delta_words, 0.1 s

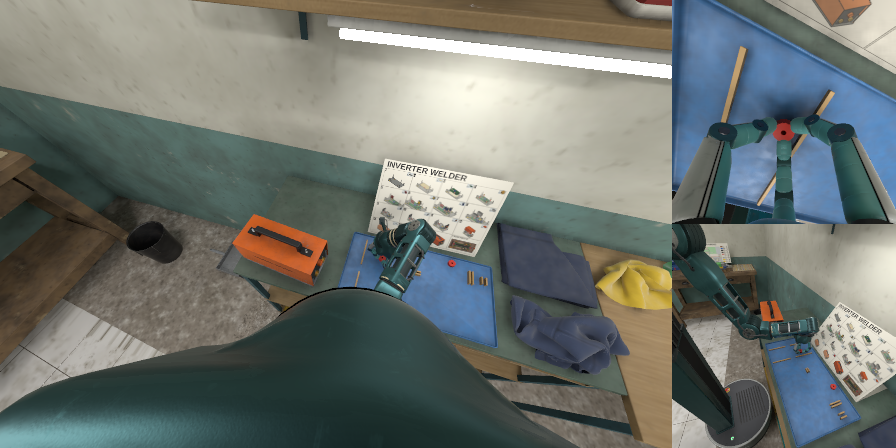R 176 781 346, 0 100 0, 93 0 -38, 19, tips 0 -19 151, 15 9 150, -14 8 150. Base. Camera 804, 0 84 54, 100 0 0

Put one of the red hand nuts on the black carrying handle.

R right 0 open 2t500529481i465479470m533481472
